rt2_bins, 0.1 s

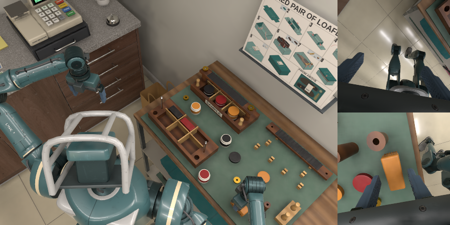R 200 -455 76, -1 0 -100, -79 62 0, 52. L 356 216 344, 0 0 -100, 0 -100 0, 110. Base. Camera -206 -276 1254, 53 16 -83, 28 -96 0

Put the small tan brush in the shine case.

0 128 128 126 128 128 128 135 128 128 128 128 128 128 0 128 128 128
